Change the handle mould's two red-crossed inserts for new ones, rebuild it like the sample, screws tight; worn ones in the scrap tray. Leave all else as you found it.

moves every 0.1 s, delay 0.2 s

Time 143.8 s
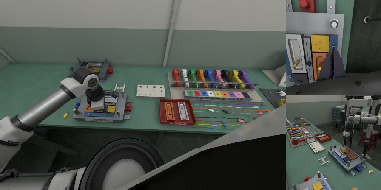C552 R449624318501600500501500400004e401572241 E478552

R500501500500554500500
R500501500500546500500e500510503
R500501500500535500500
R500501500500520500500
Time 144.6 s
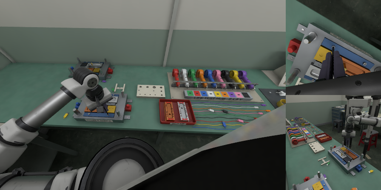C552 R449624318501600500423501437004e401577242 E478552

R500498499499487501500
R500494499500485500500
R499491499500484500500
R498490500500474500500
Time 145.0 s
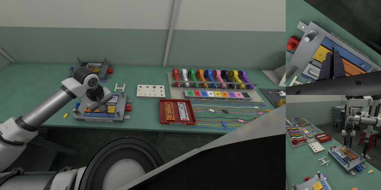C552 R449623318501600500431500427004e401575242 E478552

R495491501500461500500
R491494500500449500500
R487497500500443500500
R485500500500440499500
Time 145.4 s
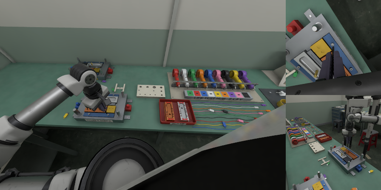C552 R447619318500600500485500401004e401571241 E478552

R485500500500440499500
R486500500500439500500
R486500500500439500500
R486500500500439500500e502492491
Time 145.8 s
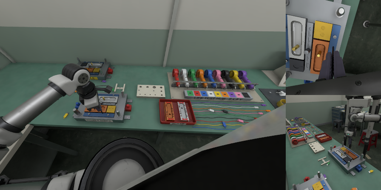C552 R441619318501600500555500417004e402566236 E478552

R485500500500439500500
R486500501500439500500
R486500501500439500500
R486500500500439500500
